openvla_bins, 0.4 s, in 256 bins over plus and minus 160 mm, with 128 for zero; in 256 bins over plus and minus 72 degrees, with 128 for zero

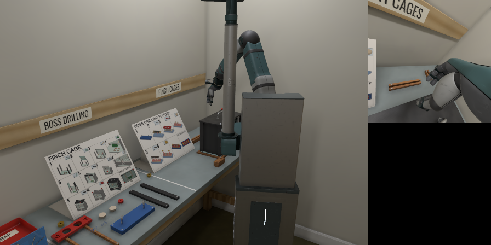R 168 -132 1961, -14 95 28, -13 -29 95, 46, tips 15 16 125, 21 77 125, 4 77 125. Base. Camera 798, -2 -95 -31

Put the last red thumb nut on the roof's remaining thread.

128 128 128 128 128 128 122 128 128 128 128 128 128 128 128 128 41 122 142
